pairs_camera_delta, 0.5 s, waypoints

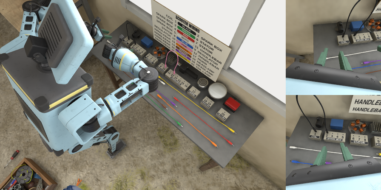R -95 -292 1322, 44 -24 86, 87 33 -36, 44. L -231 -407 1385, 62 -7 78, 46 84 -30, 36. Base. Camera 1189, -10 -41 -91

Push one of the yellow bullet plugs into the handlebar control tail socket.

R: position x=+64 y=+83 z=-35 rotation rx=-35.1 ry=-3.6 rz=-18.0 | L: position x=-22 y=+7 z=+12 rotation rx=+3.5 ry=-21.6 rz=+31.0 | base forward=+0 left=+0 turn_left=+0.0
